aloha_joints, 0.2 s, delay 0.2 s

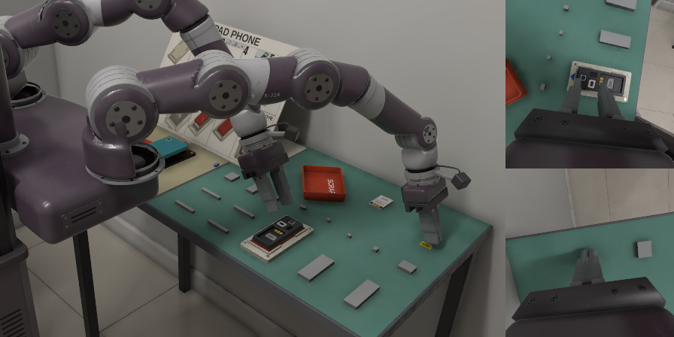R joints 30 81 -3 47 154 -46 75, 550 -549 27, 1 -36 -93, -100 -3 1, 2. L joints -50 64 -7 90 71 20 75, 367 -286 67, 1 -52 -85, -100 -2 0, 33. Torso joints 721. Base. Camera -434 -908 715, 66 57 -49, 68 -74 4
[-0.866, 1.117, -0.115, 1.579, 1.242, 0.355, 1.308, 0.35, 0.517, 1.418, -0.050, 0.822, 2.693, -0.805, 1.311, 0.02, 0.721, 0.000, 0.000, 0.000]

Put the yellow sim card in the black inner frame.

[-0.660, 0.925, 0.005, 1.784, 1.491, 0.381, 0.934, 0.35, 0.517, 1.449, -0.039, 0.807, 2.683, -0.780, 1.319, 0.07, 0.721, 0.000, 0.000, 0.000]
